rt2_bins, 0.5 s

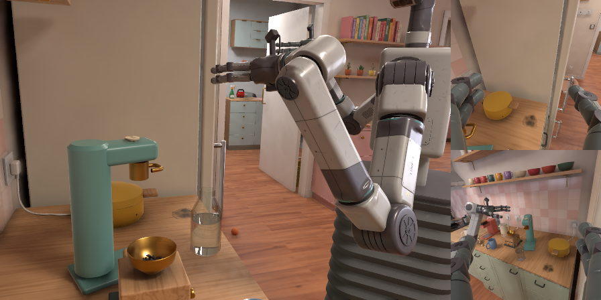R 384 -103 556, 25 97 -7, 97 -25 -6, 126, tips 0 -75 146, 12 74 147, -12 74 147. L 367 427 450, 88 -45 -17, -46 -88 -8, 109, tips 0 64 146, 12 -62 147, -12 -62 147. Camera 20 1193 474, 43 -87 -23, -89 -45 4

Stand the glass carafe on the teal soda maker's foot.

0 128 128 128 128 128 128 0 128 128 128 128 128 128 128 128 128 140 140 36 130 149 157 40 128 127 127 128 128 128 128 128 128
